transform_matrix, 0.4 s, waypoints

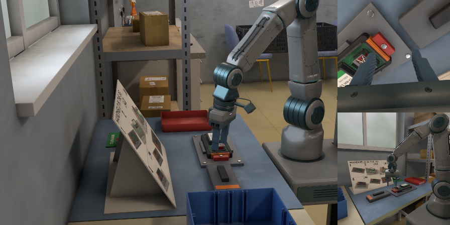R 389 143 899, 10 -6 -99, 57 82 0, 56. Base. Camera 646 1450 1432, -7 -95 -31, -100 8 -3
matrix: -0.815 0.572 0.098 0.389 0.568 0.820 -0.065 0.143 -0.117 0.003 -0.993 0.899; gripper: 0.056
base: 0.000 0.000 0.000

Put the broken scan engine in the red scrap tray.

matrix: -0.278 0.960 0.038 0.383 0.948 0.281 -0.147 0.104 -0.152 -0.005 -0.988 0.901
